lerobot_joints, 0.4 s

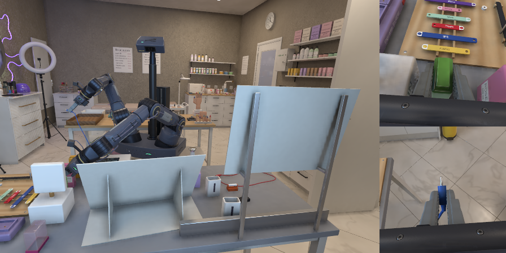R joints -38 -30 -22 129 105 -85 90, 291 -418 295, 32 -63 -71, -89 -45 0, 11. L joints -15 71 -5 50 47 38 95, 721 -95 99, 37 -72 -59, -89 -46 0, 26. Torso joints 480. Base. Camera 1358 630 545, -94 -24 -25, -26 97 4
{"right_j1.pos": -38.4, "right_j2.pos": -29.8, "right_j3.pos": -21.9, "right_j4.pos": 128.7, "right_j5.pos": 105.4, "right_j6.pos": -85.1, "right_j7.pos": 89.7, "right_grip.pos": 10, "left_j1.pos": -14.7, "left_j2.pos": 70.6, "left_j3.pos": -5.4, "left_j4.pos": 49.8, "left_j5.pos": 47.0, "left_j6.pos": 37.9, "left_j7.pos": 94.6, "left_grip.pos": 23, "t1.pos": 479.6, "forward.pos": 0.0, "left.pos": 0.0, "turn_left.pos": 0.0}

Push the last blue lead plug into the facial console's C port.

{"right_j1.pos": -41.2, "right_j2.pos": -26.9, "right_j3.pos": -18.7, "right_j4.pos": 131.5, "right_j5.pos": 106.9, "right_j6.pos": -82.2, "right_j7.pos": 91.6, "right_grip.pos": 0, "left_j1.pos": -14.6, "left_j2.pos": 67.4, "left_j3.pos": -4.8, "left_j4.pos": 52.0, "left_j5.pos": 47.6, "left_j6.pos": 38.1, "left_j7.pos": 93.9, "left_grip.pos": 0, "t1.pos": 480.8, "forward.pos": 0.6, "left.pos": -0.3, "turn_left.pos": -0.1}
